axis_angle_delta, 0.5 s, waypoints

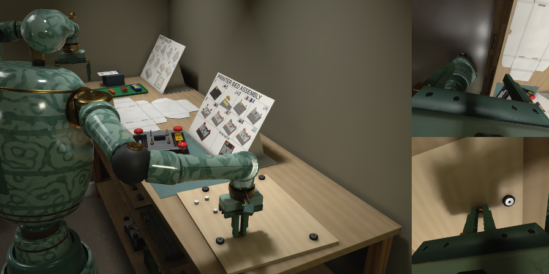R 163 -678 23, 1 1 -100, -79 61 0, 13. L 463 286 239, 0 0 -100, 78 -62 0, 110. Base. Camera -659 -1074 720, 78 48 -41, 53 -85 1

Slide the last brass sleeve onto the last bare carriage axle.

right position: 0.9 1.4 5.5; rotation: -0.39 -0.92 0.03 0.1; gripper: 0.0
left position: 0.0 0.0 0.0
base: 0.0 0.0 0.0
